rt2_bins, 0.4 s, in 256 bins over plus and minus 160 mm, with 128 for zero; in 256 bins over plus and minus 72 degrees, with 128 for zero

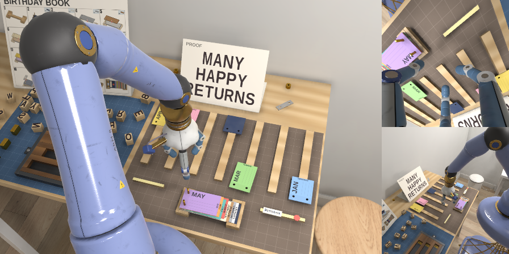R 448 65 75, 1 0 -100, 92 39 1, 63, tips 0 -55 147, 27 16 147, -27 16 147. Base. Camera -57 -171 896, 58 24 -78, 30 -95 -7

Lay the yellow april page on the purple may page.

0 172 164 126 128 129 177 143 128 128 128 128 128 128 128 128 128 128 128 128
